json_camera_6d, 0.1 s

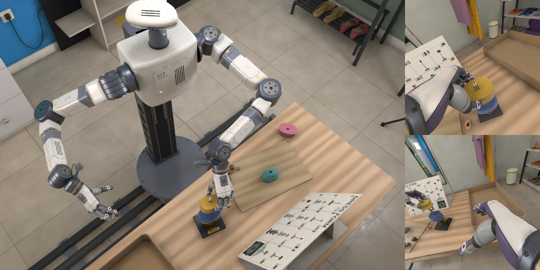R -352 260 1482, 73 15 67, 31 80 -52, 96, tips 15 -12 123, 21 106 124, 4 106 125, -13 107 122, -28 104 102. L 42 267 1521, -30 64 70, -45 -74 49, 50, tips 15 -16 124, 21 -81 126, 4 -80 125, -12 -73 122, -28 -76 109. Base. Camera 1673, 0 -54 -84
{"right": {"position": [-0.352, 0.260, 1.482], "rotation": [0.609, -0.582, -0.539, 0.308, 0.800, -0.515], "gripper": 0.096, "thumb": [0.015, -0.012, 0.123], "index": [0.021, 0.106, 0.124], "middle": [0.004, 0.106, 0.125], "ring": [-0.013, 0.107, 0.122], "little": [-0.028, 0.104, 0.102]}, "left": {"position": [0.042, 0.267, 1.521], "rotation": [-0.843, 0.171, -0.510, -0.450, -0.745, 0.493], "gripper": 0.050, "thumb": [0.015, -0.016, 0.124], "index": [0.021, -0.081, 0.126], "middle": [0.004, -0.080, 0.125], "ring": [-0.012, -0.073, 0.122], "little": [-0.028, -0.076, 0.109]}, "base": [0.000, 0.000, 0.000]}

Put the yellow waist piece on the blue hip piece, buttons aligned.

{"right": {"position": [-0.352, 0.260, 1.482], "rotation": [0.609, -0.582, -0.539, 0.308, 0.800, -0.515], "gripper": 0.096, "thumb": [0.015, -0.012, 0.123], "index": [0.021, 0.106, 0.124], "middle": [0.004, 0.106, 0.125], "ring": [-0.013, 0.107, 0.122], "little": [-0.028, 0.104, 0.102]}, "left": {"position": [0.042, 0.290, 1.557], "rotation": [-0.842, 0.171, -0.511, -0.450, -0.744, 0.494], "gripper": 0.035, "thumb": [0.018, -0.046, 0.117], "index": [0.021, -0.061, 0.122], "middle": [0.004, -0.068, 0.123], "ring": [-0.012, -0.073, 0.122], "little": [-0.028, -0.075, 0.109]}, "base": [0.000, 0.000, 0.000]}
